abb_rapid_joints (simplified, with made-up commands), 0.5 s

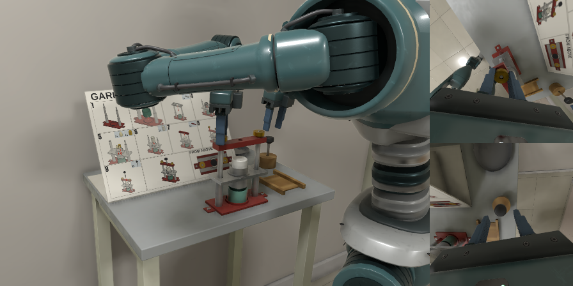R joints 84 68 -98 112 -102 71 56, 432 -308 138, 14 3 -99, -15 -99 -5, 52. L joints 78 23 -82 110 -100 96 114, 382 38 191, 0 0 -100, 47 -88 0, 28. Torso joints 502. Base. Camera -137 752 473, 57 -76 -32, -79 -61 3
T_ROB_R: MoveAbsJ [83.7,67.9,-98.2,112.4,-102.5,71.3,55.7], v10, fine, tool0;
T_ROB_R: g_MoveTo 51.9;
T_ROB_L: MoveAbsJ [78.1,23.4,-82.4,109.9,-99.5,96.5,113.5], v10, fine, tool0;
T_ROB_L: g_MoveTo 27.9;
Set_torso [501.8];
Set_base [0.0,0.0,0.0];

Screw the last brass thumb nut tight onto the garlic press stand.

T_ROB_R: MoveAbsJ [83.7,68.0,-98.2,112.5,-102.5,71.3,55.7], v10, fine, tool0;
T_ROB_L: MoveAbsJ [80.6,23.4,-85.2,110.0,-97.9,94.3,49.9], v30, fine, tool0;
T_ROB_L: g_MoveTo 0.0;
